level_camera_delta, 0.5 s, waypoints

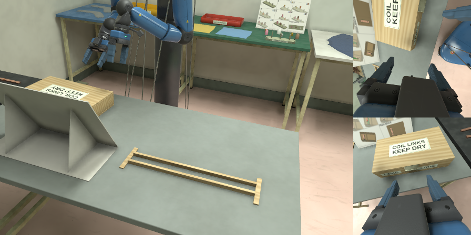R -379 536 1381, -30 64 -71, -92 0 39, 76. L -240 477 1274, -14 93 -34, 37 37 86, 94. Base. Camera 672, 3 51 86, 100 -5 0

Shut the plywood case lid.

done
